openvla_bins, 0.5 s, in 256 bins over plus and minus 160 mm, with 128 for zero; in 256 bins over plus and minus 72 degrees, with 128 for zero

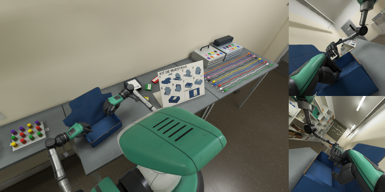R -235 117 1020, -47 84 27, -54 -4 -84, 18, tips 15 29 124, 21 62 125, 4 62 125, -12 63 121, -27 62 109. L -349 223 972, 44 18 88, -57 81 12, 0, tips 14 -45 122, 23 -51 126, 4 -52 125, -12 -51 121, -27 -53 110. Base. Camera 1752, 3 -68 -73

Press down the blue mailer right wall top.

124 149 149 125 126 130 10 128 133 128 128 122 128 128 122 128 128 123 128 128 123 128 128 128 128 128 128 128 1 127 129 127 129 128 128 128 128 128 128 128 128 128 128 128 128 128 128
